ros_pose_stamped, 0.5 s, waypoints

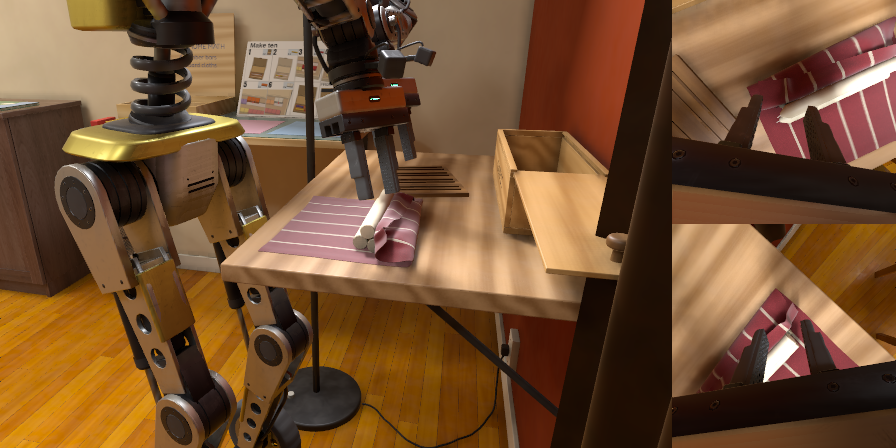R 381 -24 94, 30 -12 -95, -34 -94 1, 36. L 326 163 94, 35 -17 -92, -33 -94 5, 46. Base. Camera 645 -569 271, -48 80 -35, 86 51 -1
right_pose: {position: {x: 0.3815, y: -0.0241, z: 0.0942}, orientation: {x: 0.972, y: -0.169, z: 0.159, w: 0.033}}
right_gripper: {position: 0.0361}
left_pose: {position: {x: 0.3255, y: 0.1625, z: 0.0943}, orientation: {x: 0.968, y: -0.160, z: 0.188, w: 0.055}}
left_gripper: {position: 0.0456}
base: {forward: 0.0000, left: 0.0000, turn_left: 0.000}

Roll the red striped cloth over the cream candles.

right_pose: {position: {x: 0.3896, y: -0.0185, z: 0.0914}, orientation: {x: 0.946, y: -0.312, z: 0.043, w: 0.073}}
right_gripper: {position: 0.0401}
left_pose: {position: {x: 0.3341, y: 0.1701, z: 0.0904}, orientation: {x: 0.945, y: -0.299, z: 0.086, w: 0.105}}
left_gripper: {position: 0.0496}
base: {forward: -0.0002, left: 0.0000, turn_left: 0.000}
